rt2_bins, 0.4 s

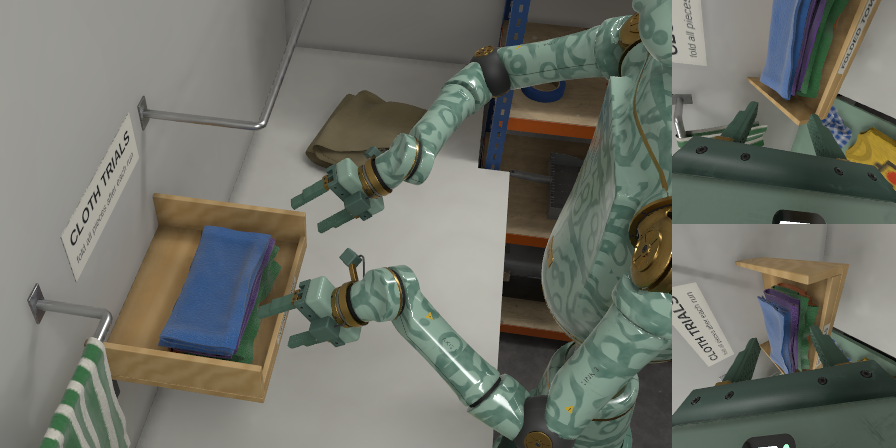R 562 -30 452, 79 22 -57, -55 -16 -82, 70. L 558 226 456, 82 1 -57, -57 1 -82, 70. Base. Camera 319 1028 1566, 13 -68 -72, -98 -18 0

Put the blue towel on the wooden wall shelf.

0 91 116 146 128 130 128 17 93 130 145 128 130 128 18 128 128 128
